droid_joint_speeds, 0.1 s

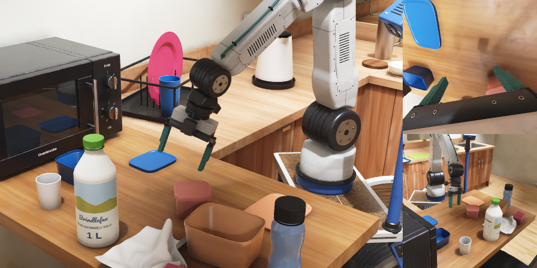R joints -25 2 125 -12 38 -30, 686 151 96, 31 0 -95, -86 43 -28, 106. Camera 787 1521 732, -10 -92 -38, -99 10 2

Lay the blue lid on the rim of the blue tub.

[0.27, 0.00, 0.00, 0.47, 0.02, 0.56, 0.04]
